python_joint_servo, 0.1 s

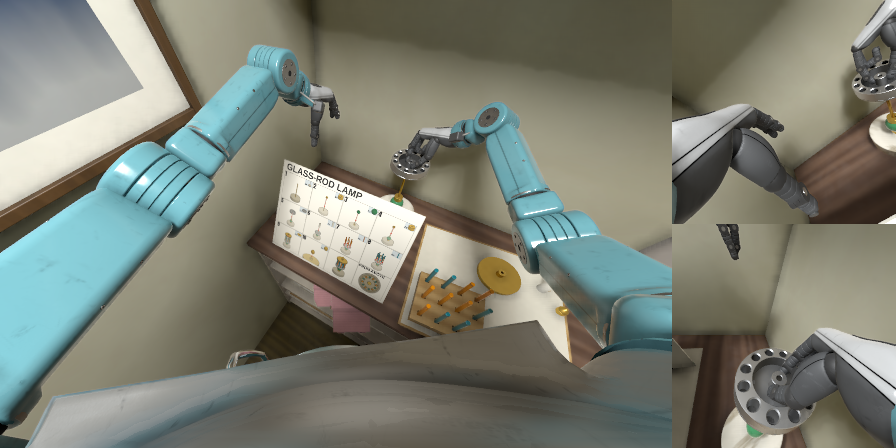R joints 45 30 -12 63 62 -70 -10, 600 -306 258, -4 40 -91, 98 21 5, 7, tips 16 31 124, 15 61 125, 7 45 63. L joints 76 -7 -48 40 47 -57 0, 656 -57 355, 10 -11 -99, -80 58 -15, 96, tips 15 12 123, 21 -106 124, 4 -106 125. Torso joints 455. Base. Camera 100 -10 701, 57 -8 -82, -14 -99 0
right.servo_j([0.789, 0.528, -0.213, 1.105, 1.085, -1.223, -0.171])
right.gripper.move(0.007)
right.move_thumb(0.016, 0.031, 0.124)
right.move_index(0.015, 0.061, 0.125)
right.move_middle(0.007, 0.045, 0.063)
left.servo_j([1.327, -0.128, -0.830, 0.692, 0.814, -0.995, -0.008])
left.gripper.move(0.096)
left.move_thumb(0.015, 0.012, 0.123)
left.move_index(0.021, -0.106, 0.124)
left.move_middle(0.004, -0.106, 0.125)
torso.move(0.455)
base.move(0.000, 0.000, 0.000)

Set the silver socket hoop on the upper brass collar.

right.servo_j([0.783, 0.526, -0.212, 1.101, 1.086, -1.215, -0.178])
right.gripper.move(0.000)
right.move_thumb(0.017, 0.046, 0.119)
right.move_index(0.018, 0.046, 0.120)
right.move_middle(0.006, 0.044, 0.063)
left.servo_j([1.326, -0.126, -0.831, 0.696, 0.813, -0.996, -0.006])
